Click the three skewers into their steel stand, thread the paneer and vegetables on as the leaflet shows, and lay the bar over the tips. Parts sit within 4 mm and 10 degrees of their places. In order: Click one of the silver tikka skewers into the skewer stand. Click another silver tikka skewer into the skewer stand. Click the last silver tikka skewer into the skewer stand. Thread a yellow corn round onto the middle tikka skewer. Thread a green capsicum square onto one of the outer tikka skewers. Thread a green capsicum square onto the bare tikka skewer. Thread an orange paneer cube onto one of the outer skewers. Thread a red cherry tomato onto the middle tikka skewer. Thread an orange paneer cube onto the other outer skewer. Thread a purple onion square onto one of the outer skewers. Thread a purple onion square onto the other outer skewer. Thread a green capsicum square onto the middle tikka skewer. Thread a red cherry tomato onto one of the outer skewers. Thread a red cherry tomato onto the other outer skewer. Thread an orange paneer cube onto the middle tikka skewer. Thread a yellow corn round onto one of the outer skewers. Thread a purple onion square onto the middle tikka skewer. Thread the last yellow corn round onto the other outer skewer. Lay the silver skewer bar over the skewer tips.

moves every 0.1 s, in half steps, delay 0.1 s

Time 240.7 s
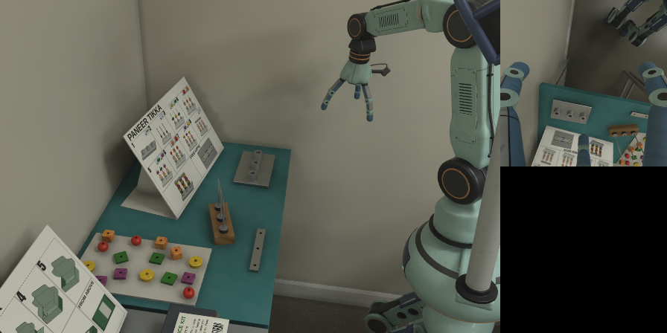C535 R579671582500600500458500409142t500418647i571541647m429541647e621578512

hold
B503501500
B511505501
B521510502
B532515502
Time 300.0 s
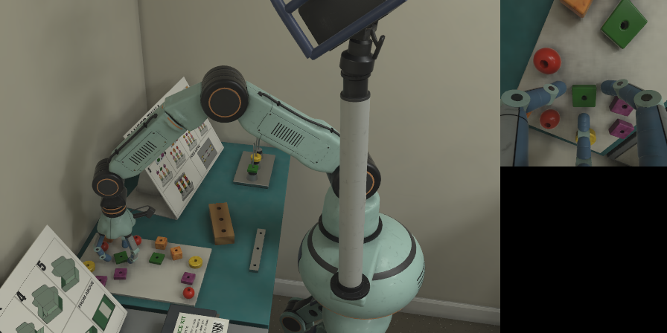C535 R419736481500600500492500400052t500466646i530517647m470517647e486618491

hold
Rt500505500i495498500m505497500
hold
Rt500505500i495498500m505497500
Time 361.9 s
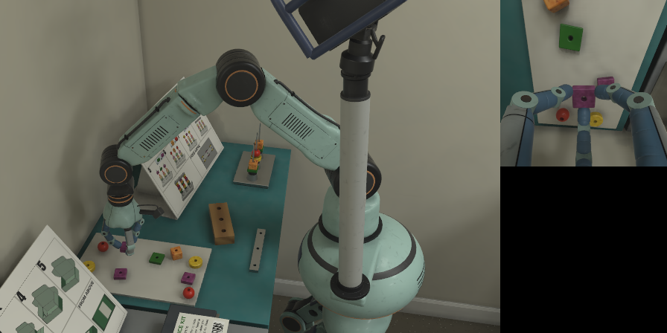C535 R427722479499600500447499415030t500476646i520513646m483510646e494607489

R563470578502504499500
R563470578
R564470580501504497500
R564472580501504497500
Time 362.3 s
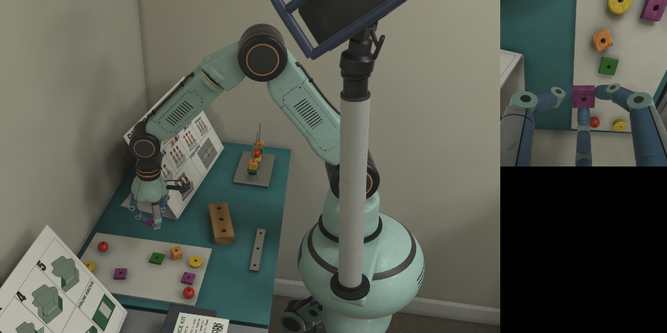C535 R441715496499600500445499417030t500476646i520513646m483510646e506596498

R564474580
R565474577502504499500
R563474578
R564476580502504499500
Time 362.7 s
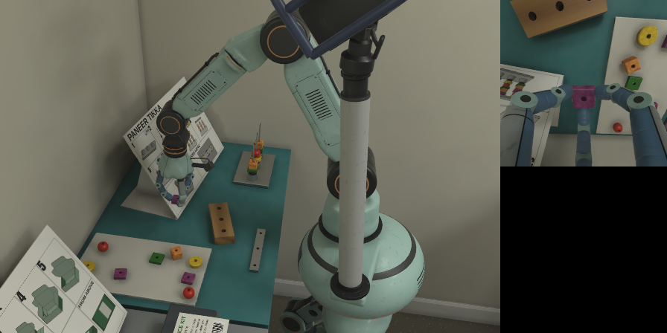C535 R456709514499600500442499418030t500476646i520513646m483510646e518588504

R566476582501504497500
R565476582501504497500m508497497
R565478582
R564480580502504499500
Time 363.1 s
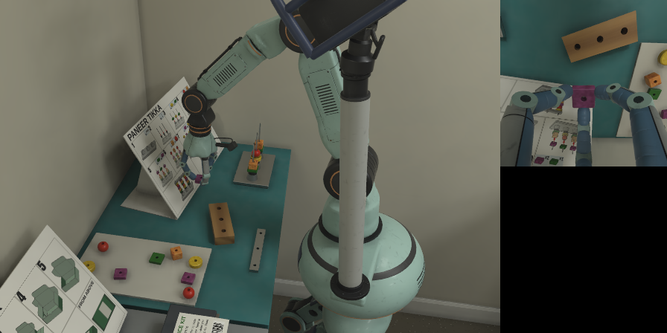C535 R470704532500600499440499420030t500476646i520513646m483510646e529583508

R566480582
R566480582502504499500
R566482582
R566484582501504497500
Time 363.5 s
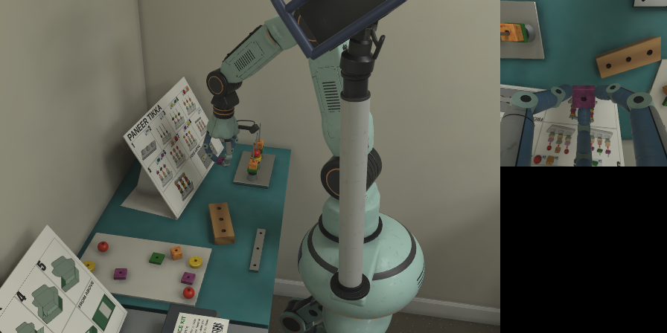C535 R485700549499600500438499422030t500476646i520513646m483511646e538580509

R566486582
R564488583502502499500
R561494578502504499500
R553498566
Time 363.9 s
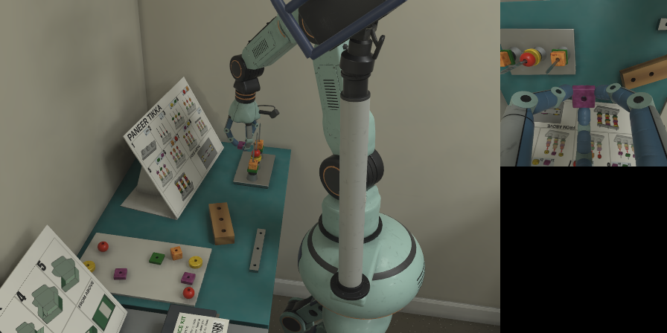C535 R499697567499600499436499423030t500476646i520513646m483511646e541579512

R538502549
R522506531502502499500
R510506515
R503502505
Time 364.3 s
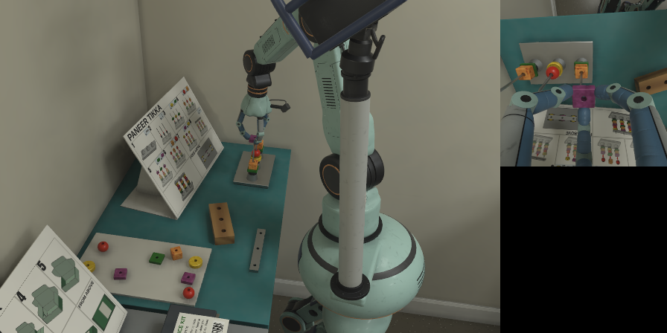C535 R507698576499600499435499424030t500476646i520513646m483511646e542580516

R501500502502500499500i490492495
hold
hold
R498506501500498500500
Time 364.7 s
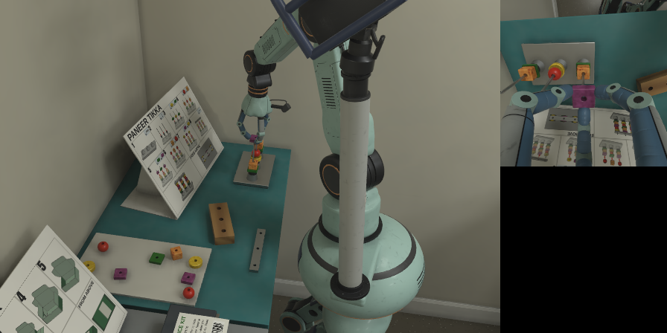C535 R507698576500600500435500424030t500476646i520513646m483511646e542580517

R498512501
R498516501
R500518500
R500526500
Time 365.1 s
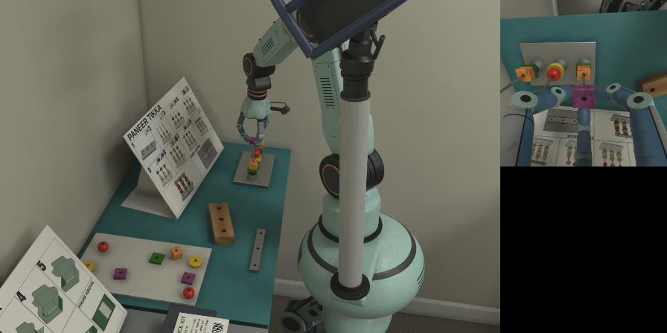C535 R507700576500600500436500424030t500476646i520513646m483511646e541581518

R500536500
R500548500
R500554500
R500552500
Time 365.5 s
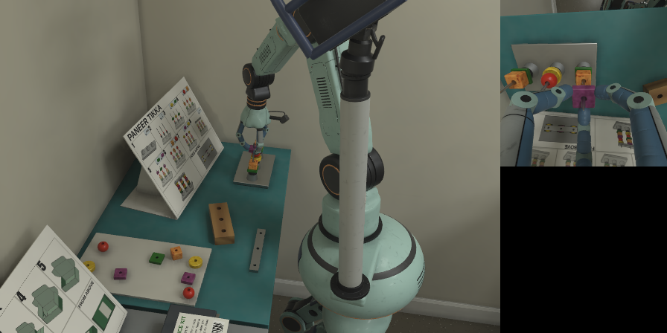C535 R507709576500600500436500424030t500476646i520513646m483511646e538583522

R500544500
R500528500
R500514500t500507497i492494496m505497498
R500506500t500502499i497498499m502499499
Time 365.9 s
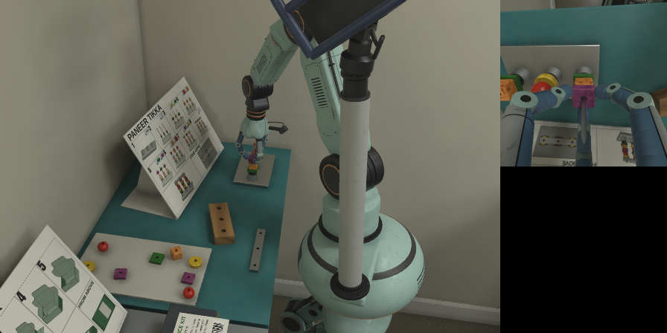C535 R507717576500600500436500424030t500476646i520513646m483511646e534587528

Rt500499500i501500500m499501500
Rt500497500i503501500m497502500
Rt500495500i504502500m496503500
Rt500494500i505502500m492504500
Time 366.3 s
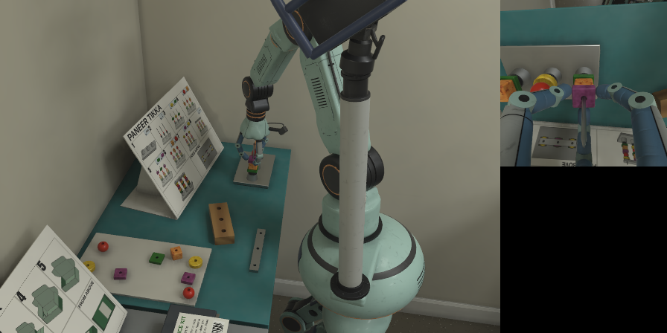C535 R507718576500600500436500424035t500473646i522514646m481512646e534587528

Rt500497500
hold
Ri501500500
hold
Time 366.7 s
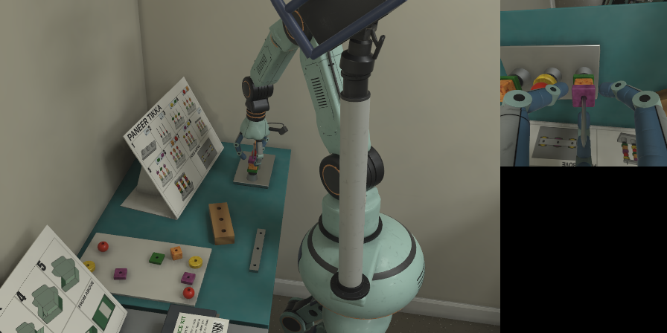C535 R507718576500600500436500424046t500469646i527516646m474515646e534587528

hold
R500488500
R500472500
R500450500
R500432496
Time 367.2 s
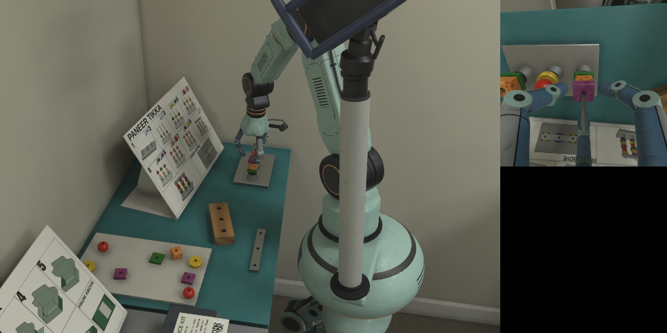C535 R507714576500600500436500424046t500469646i527516646m474515646e535586526

R491428486500498500500
R481438474t500499500i501501500m498501500
R463456452499496498500
R447476431499494498500
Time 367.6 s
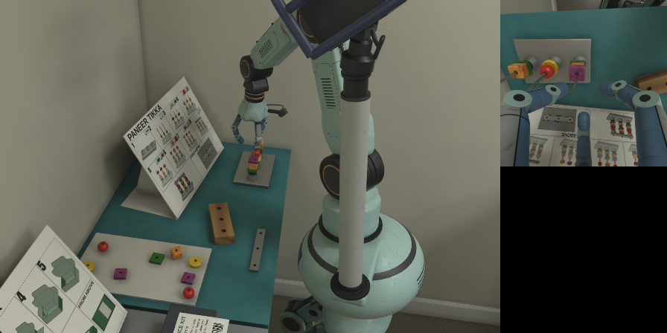C535 R504699572500600501436500423047t500469646i527516646m473516646e541581517

R438494421498494501500
R436508417498494501500
R436518417
R436522417498496501500
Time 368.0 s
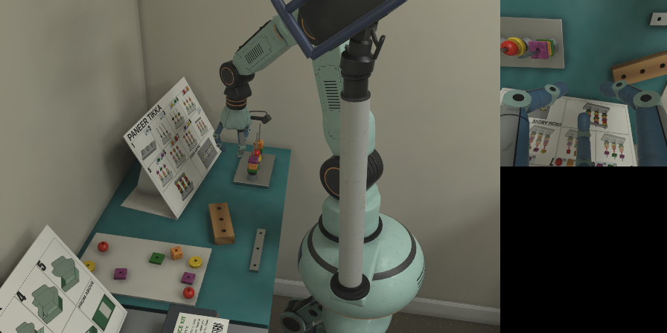C535 R490698555500600501440501420049t500468646i527516646m472516646e541579510

R436524417498494501500
R436528417498494501500
R435530418498494501500
R436530417498494501500
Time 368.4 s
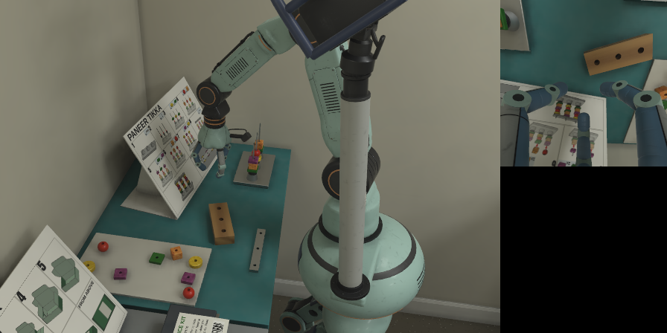C535 R476704537501600501443501418049t500468646i528516646m472516646e535581508

R437532419497494502500
R436532417497494502500
R436534417498494501500
R436534417498494501500
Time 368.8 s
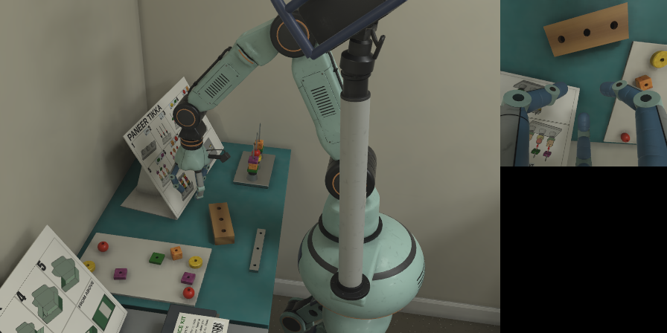C535 R462710519501600501447501415049t500468646i528516646m472516646e524585506

R437532419498494501500
R437532419498494501500
R437532419498494501500
R437532419498494501500
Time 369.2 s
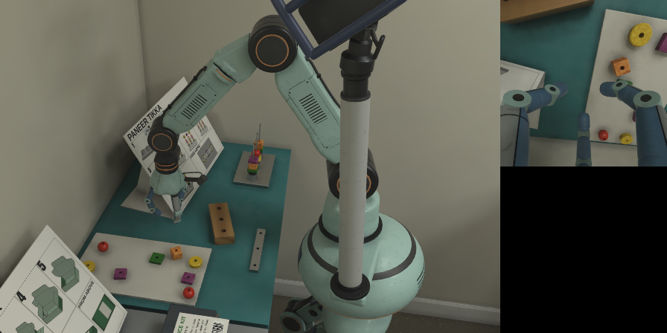C535 R449717501501600501451501413049t500468646i528516646m472516646e512592501

R436532417
R434530418499496503500
R436528417499494503500
R438526421498494501500
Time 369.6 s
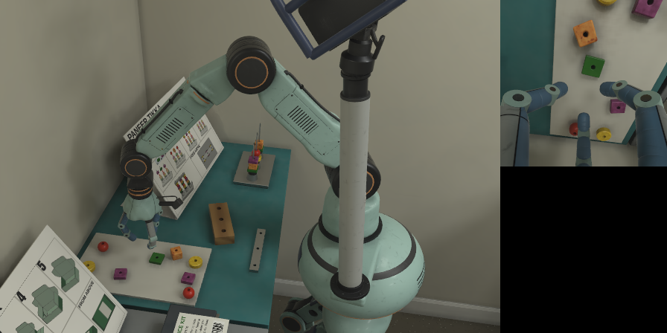C535 R434724483501600501454501411049t500468646i528516646m472516646e500601493

R447520431498494501500
R457516442
R468510461499498503500
R482504478498498501500
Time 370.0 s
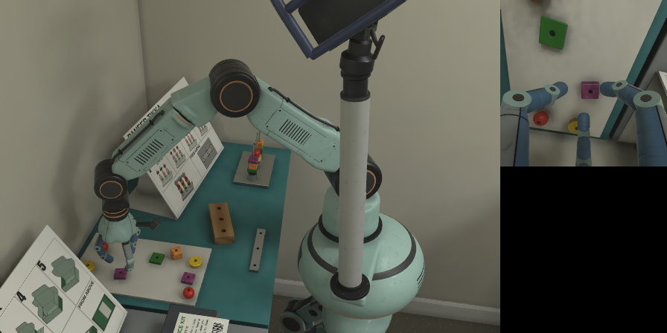C535 R423728468501600501457501410049t500468646i528516646m472516646e491611485

R492502491
hold
hold
hold
R502512499
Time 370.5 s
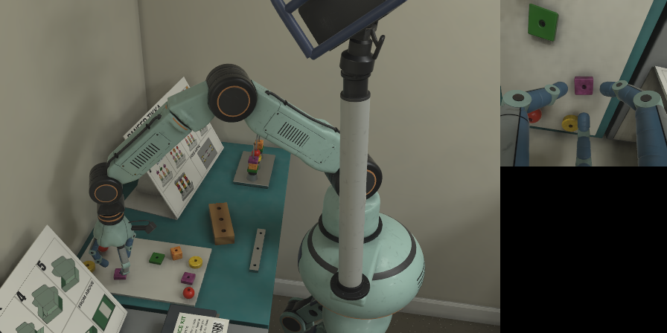C535 R422728466500600500458500409049t500468646i528516646m472516646e490613484

R502524499
R502534499
R501534502
R501526502
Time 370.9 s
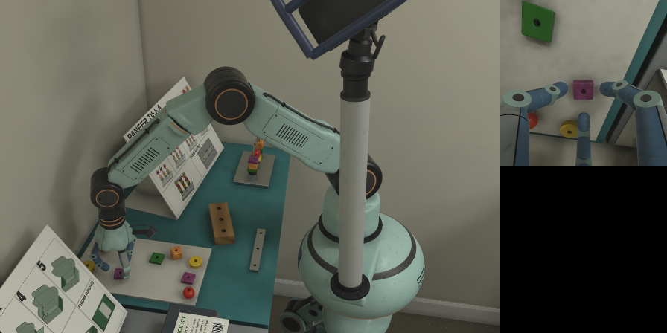C535 R422733466500600500458500409049t500468646i528516646m472516646e488616483

R500514500
R500508500
hold
R500500500
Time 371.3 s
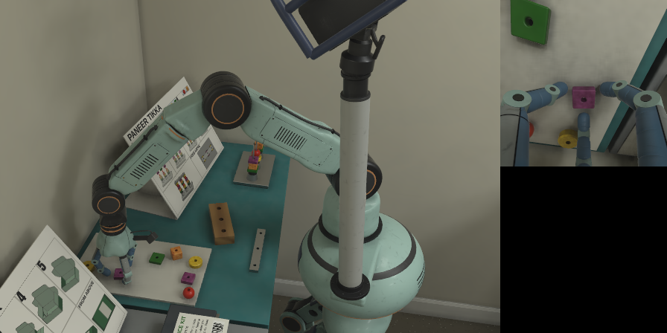C535 R422737466500600500458500409049t500468646i528516646m472516646e487618483

Rt500504500i497497500m503498500
hold
Rt500504500i496498500
Rt500504500i496498500m503498500
